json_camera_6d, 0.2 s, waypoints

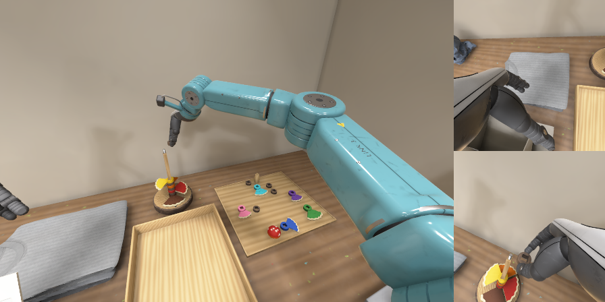R -191 -38 591, -36 86 35, -33 -47 82, 13, tips 15 27 124, 15 65 126, 7 44 66. L -389 109 315, 50 77 39, 78 -22 -58, 96, tips 15 12 123, 21 -106 124, 4 -106 125. Base. Head -36 28. Camera 529, 0 -88 -47
{"right": {"position": [-0.191, -0.038, 0.591], "rotation": [-0.872, -0.177, -0.456, -0.332, -0.472, 0.817], "gripper": 0.013, "thumb": [0.015, 0.027, 0.124], "index": [0.015, 0.065, 0.126], "middle": [0.007, 0.044, 0.066]}, "left": {"position": [-0.389, 0.109, 0.315], "rotation": [0.363, -0.599, 0.714, 0.785, -0.217, -0.581], "gripper": 0.096, "thumb": [0.015, 0.012, 0.123], "index": [0.021, -0.106, 0.124], "middle": [0.004, -0.106, 0.125]}, "base": [0.000, 0.000, 0.000], "head": [-0.621, 0.492]}

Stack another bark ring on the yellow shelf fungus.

{"right": {"position": [-0.213, -0.034, 0.595], "rotation": [-0.863, -0.167, -0.476, -0.356, -0.467, 0.809], "gripper": 0.000, "thumb": [0.015, 0.031, 0.123], "index": [0.016, 0.060, 0.124], "middle": [0.007, 0.044, 0.065]}, "left": {"position": [-0.389, 0.109, 0.315], "rotation": [0.363, -0.599, 0.714, 0.784, -0.217, -0.581], "gripper": 0.096, "thumb": [0.015, 0.012, 0.123], "index": [0.021, -0.106, 0.124], "middle": [0.004, -0.106, 0.125]}, "base": [0.000, 0.000, 0.000], "head": [-0.621, 0.493]}
